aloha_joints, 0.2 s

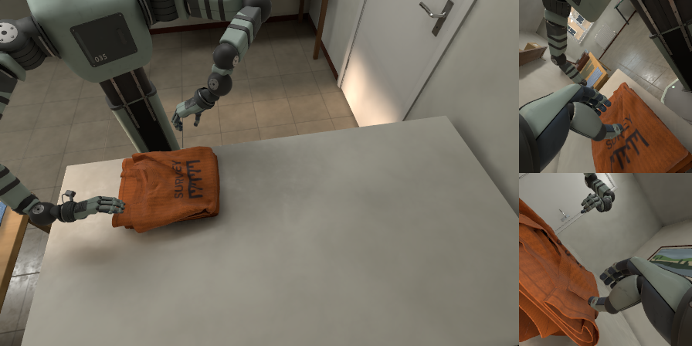R joints 67 51 32 73 -69 -34 -93, 434 -218 876, 29 65 -70, 29 64 71, 35, tips 13 16 104, 18 63 105, 3 63 105, -11 64 102. L joints 91 53 83 115 51 -33 -132, 354 103 1012, -7 -15 -99, 39 90 -17, 35, tips 13 -15 104, 18 -63 105, 3 -63 105, -10 -63 102. Torso joints 824. Base. Camera 1021 -36 1701, -46 28 -84, 54 84 -2
[1.586, 0.923, 1.441, 2.015, 0.890, -0.571, -2.302, 0.44, 0.013, -0.015, 0.104, 0.018, -0.063, 0.105, 0.003, -0.063, 0.105, -0.010, -0.063, 0.102, 1.169, 0.895, 0.557, 1.278, -1.205, -0.585, -1.616, 0.43, 0.013, 0.016, 0.104, 0.018, 0.063, 0.105, 0.003, 0.063, 0.105, -0.011, 0.064, 0.102, 0.824, 0.000, 0.000, 0.000]

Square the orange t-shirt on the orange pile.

[1.586, 0.923, 1.441, 2.015, 0.890, -0.571, -2.302, 0.44, 0.013, -0.016, 0.104, 0.018, -0.062, 0.105, 0.003, -0.063, 0.105, -0.010, -0.063, 0.102, 1.160, 0.887, 0.561, 1.272, -1.204, -0.580, -1.618, 0.43, 0.013, 0.015, 0.104, 0.018, 0.063, 0.105, 0.003, 0.063, 0.106, -0.011, 0.064, 0.102, 0.824, 0.000, 0.000, 0.000]
